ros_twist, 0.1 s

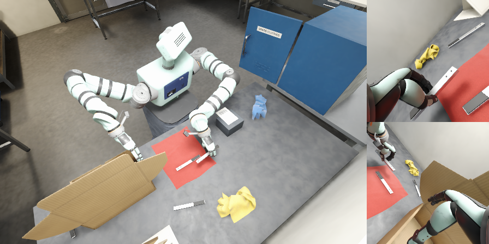R 358 -431 226, 0 0 -100, 100 0 0, 81, tips 13 -10 103, 18 89 104, 3 90 105. L 533 -142 78, 0 0 -100, -100 10 0, 11, tips 13 -27 104, 17 -51 105, 4 -51 105. Base. Camera 822 -480 925, -50 35 -79, 65 75 -7

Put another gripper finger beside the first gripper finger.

right_twist: {linear: {x: 0.000, y: 0.000, z: 0.000}, angular: {x: 0.00, y: 0.00, z: 0.00}}
right_gripper: {position: 0.081}
right_thumb: {thumb_x: 0.000, thumb_y: 0.000, thumb_z: 0.000}
right_index: {index_x: 0.000, index_y: 0.000, index_z: 0.000}
right_middle: {middle_x: 0.000, middle_y: 0.000, middle_z: 0.000}
left_twist: {linear: {x: -0.141, y: -0.133, z: -0.008}, angular: {x: 0.01, y: 0.00, z: -0.08}}
left_gripper: {position: 0.000}
left_thumb: {thumb_x: 0.000, thumb_y: 0.000, thumb_z: 0.000}
left_index: {index_x: 0.000, index_y: 0.000, index_z: 0.000}
left_middle: {middle_x: 0.000, middle_y: 0.000, middle_z: 0.000}
cmd_vel: {linear: {x: 0.000, y: 0.000}, angular: {z: 0.00}}
